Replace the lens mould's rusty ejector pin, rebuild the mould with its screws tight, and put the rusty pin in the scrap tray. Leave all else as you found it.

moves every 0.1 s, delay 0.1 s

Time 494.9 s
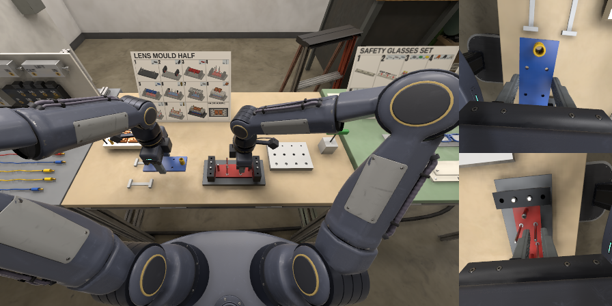C554 R510648338500600500500500400018e569549305 L444638336500600500500500600055e421537273 E500555

R517465501501507500500
R533466503500514500500
R546471505499519500500
R554474506500523500500
R556478506500524500500
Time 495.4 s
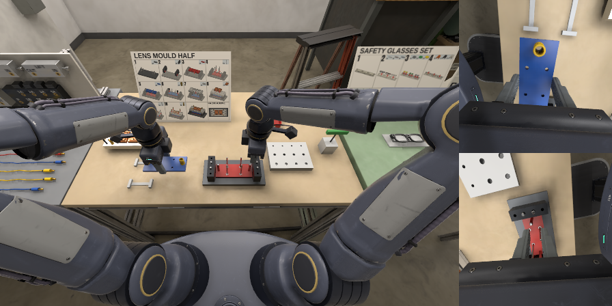C554 R524632340500600500479500402018e578543288 L444638336500600500500500600055e421537273 E500555

R557479508500525500512
R558482513500526500500
R558486518500527500531
R559491523499529499500
R559495526499530499540
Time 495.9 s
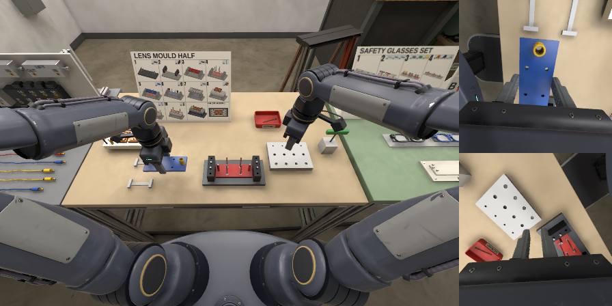C554 R554623348499600500437500422031e582541278 L444638336500600500500500600055e421537273 E500555

R560497529500531499531
R559498529501530500536e512511518
R558497529501530500500
R557498528500530499528
R554503527500528499500
